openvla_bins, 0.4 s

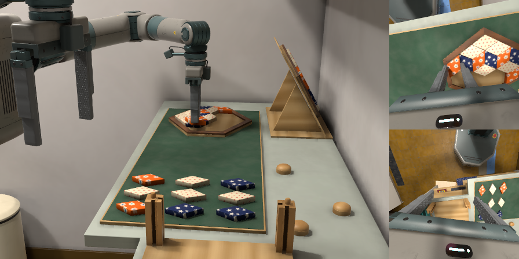R -215 -9 762, 0 95 32, 37 -30 88, 128. L 3 -40 1477, 0 95 32, 12 -32 94, 40. Base. Camera 500, 0 -95 -32

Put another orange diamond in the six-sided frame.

128 128 128 128 128 128 255 129 136 131 128 128 128 59 128 128 128
